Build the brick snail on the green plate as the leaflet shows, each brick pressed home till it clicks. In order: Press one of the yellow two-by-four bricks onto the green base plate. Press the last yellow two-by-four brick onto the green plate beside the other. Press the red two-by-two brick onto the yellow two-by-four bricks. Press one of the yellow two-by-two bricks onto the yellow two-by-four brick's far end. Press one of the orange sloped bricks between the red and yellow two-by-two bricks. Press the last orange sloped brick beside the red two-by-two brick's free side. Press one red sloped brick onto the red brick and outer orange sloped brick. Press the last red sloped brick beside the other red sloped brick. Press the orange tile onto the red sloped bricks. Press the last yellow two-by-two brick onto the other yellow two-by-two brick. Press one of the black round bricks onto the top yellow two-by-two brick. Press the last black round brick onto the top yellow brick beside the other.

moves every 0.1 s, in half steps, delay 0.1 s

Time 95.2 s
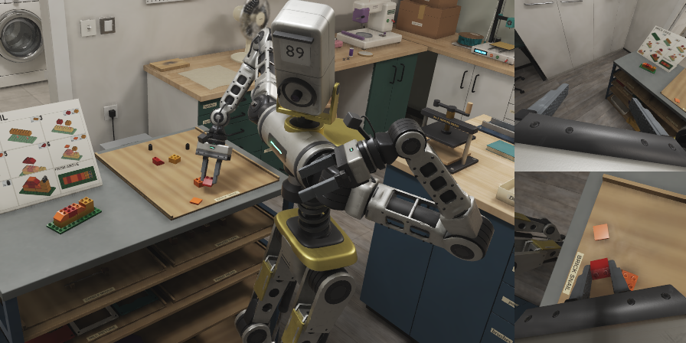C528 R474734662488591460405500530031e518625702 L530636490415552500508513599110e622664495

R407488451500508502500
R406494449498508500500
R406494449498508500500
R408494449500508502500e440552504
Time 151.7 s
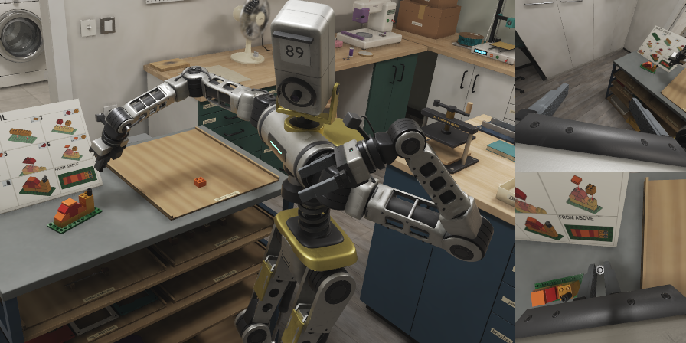C528 R388721648461588527556500583014e460655682 L530636490415552500508513599110e622664494

R475500412
R483512437
R489518465
R495512488
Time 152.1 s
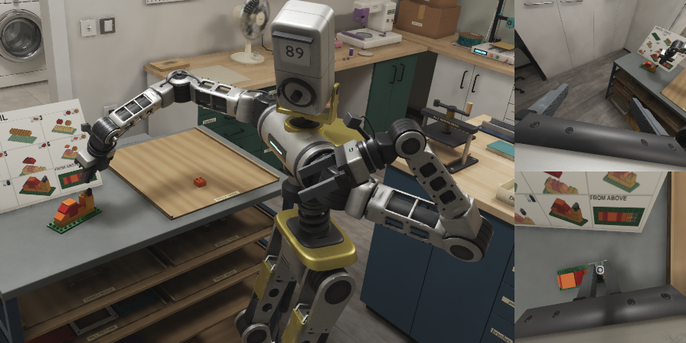C528 R383721629462588527556499583014e451655667 L530636489415552500508513599110e622664494

hold
R500500500
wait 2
R500506502
R500510502
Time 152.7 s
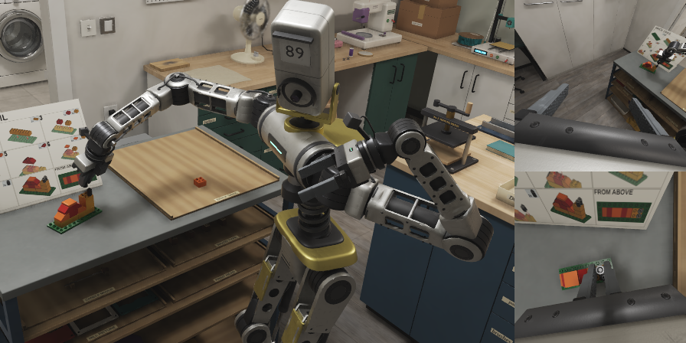C528 R382723628461588526556500583014e450655665 L530636490415552500508513599110e622664494

R500516502
R500516500
R500516500
R500512500
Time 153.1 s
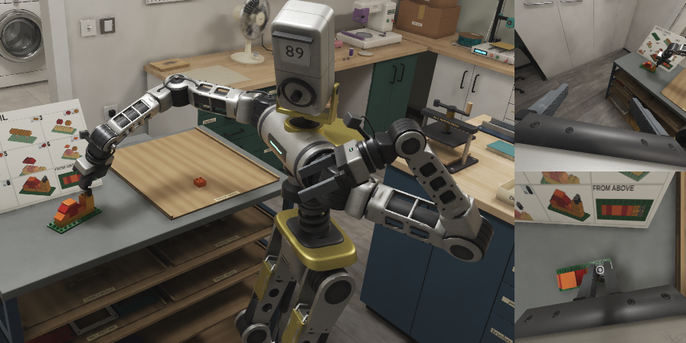C528 R382726628461588526556500583014e450657665 L530636490415552500508513599110e622664494

R502508500
hold
hold
hold
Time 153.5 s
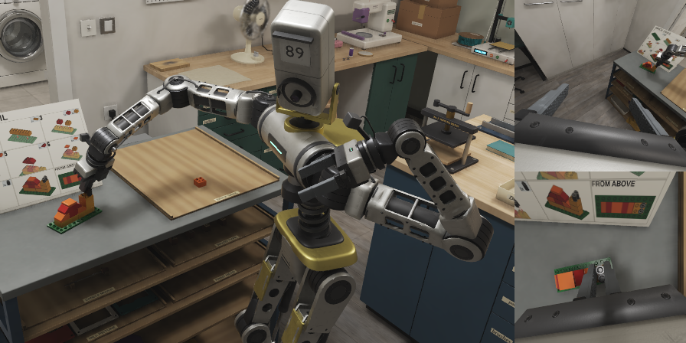C528 R382728628461588526556500583014e450658665 L530636490415552500508513599110e622664494

R498504500498500498500
R500510500
R500514500
R502516500
hold
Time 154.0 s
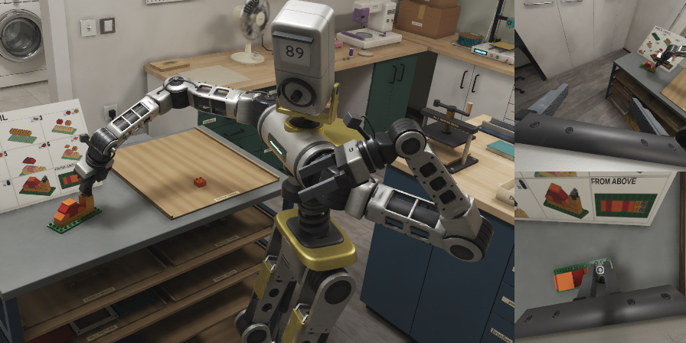C528 R382729628462589526556500583014e450658664 L530636490415552500508513599110e622664494

hold
hold
R502506500
R500502498500500498513
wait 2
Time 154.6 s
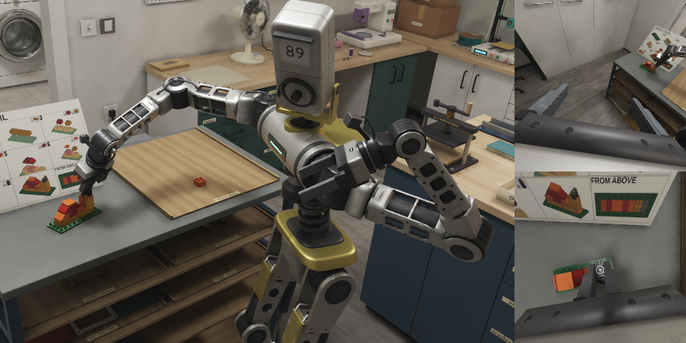C528 R382729628462589526556500583016e450658664 L530636490415552500508513599110e622664494

hold
R500498500
R500488500
R502472500
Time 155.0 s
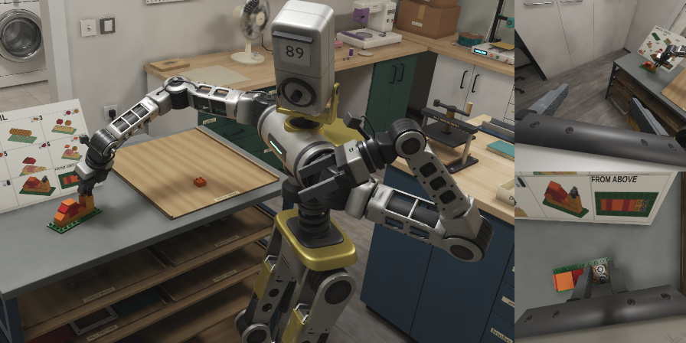C528 R382729628462589526556500583027e450658664 L530636490415552500508513599110e622664494

R508448501
R516430501500500500524
R534424505e518464531
R552428504500500500540e521464536
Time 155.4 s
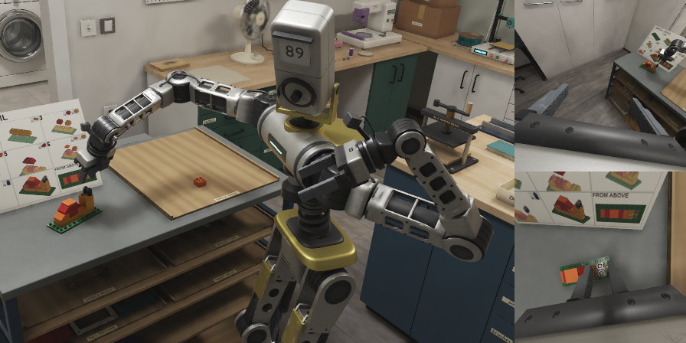C528 R385717628462589526556500583042e451654667 L530636490415552501508513599110e622664494

R560438504500500500519
R558446504500500500510
R546462503
R530476502
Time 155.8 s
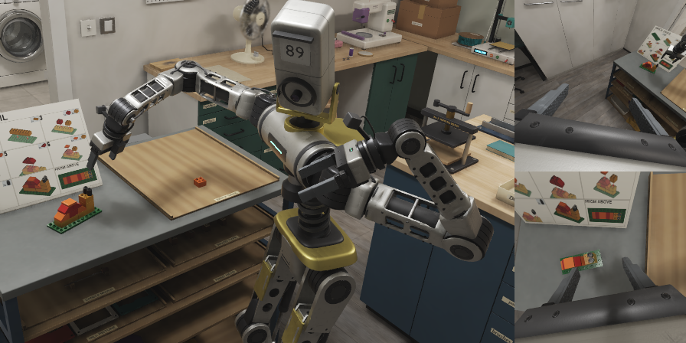C528 R397704629461589525556501583077e456648675 L530636490415552501508513599110e622664494

R512490501
hold
R500500500
hold
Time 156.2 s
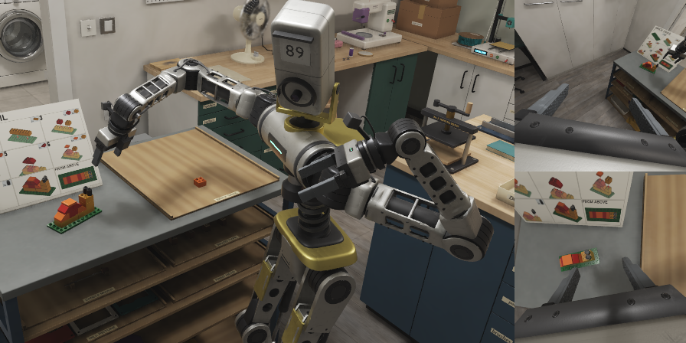C528 R400702629462589526556500583077e457647677 L530636490415552500508513599110e622664494

R500500500
hold
hold
hold
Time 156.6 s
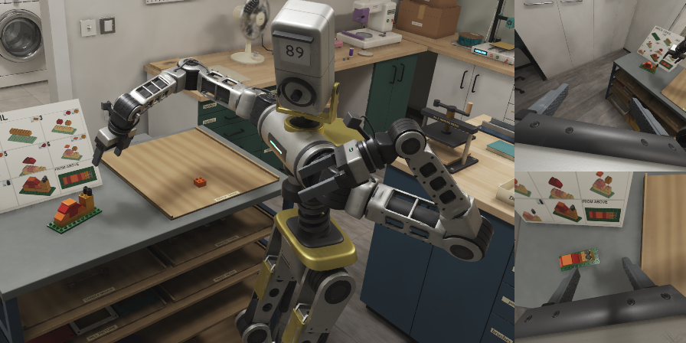C528 R400702629462589526556500583077e457647677 L530636490415552500508513599110e622664494

hold
hold
hold
hold
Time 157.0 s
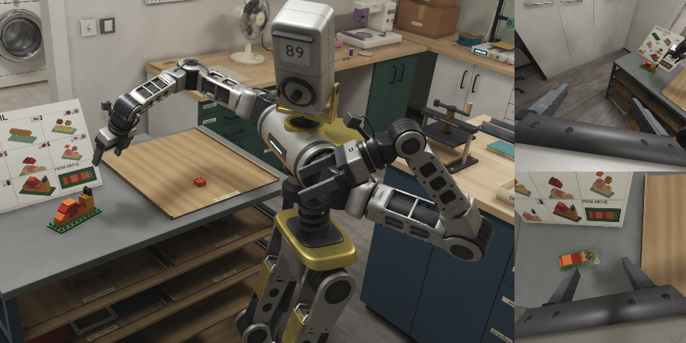C528 R400702629462589526556500583077e457647677 L530636490415552500508513599110e622664494

done
